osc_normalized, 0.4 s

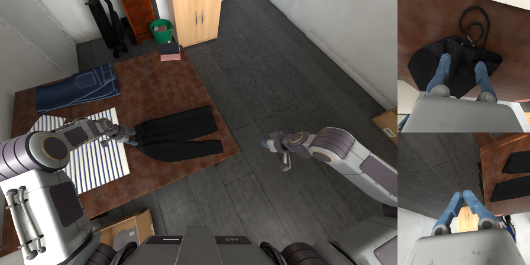R 383 -291 776, 32 12 -94, -33 94 0, 0. L 437 337 676, 8 -24 -97, 95 31 0, 46. Base. Head 0 69. Camera 216 0 1324, 36 0 -93, 0 -100 0

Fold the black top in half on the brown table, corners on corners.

[0.000, 0.000, 0.000, 0.000, 0.000, 0.000, 1.00, 0.000, -0.023, 0.002, 0.000, 0.000, -0.014, -0.27, 0.002, 0.004, 0.003, 0.000, 0.000]
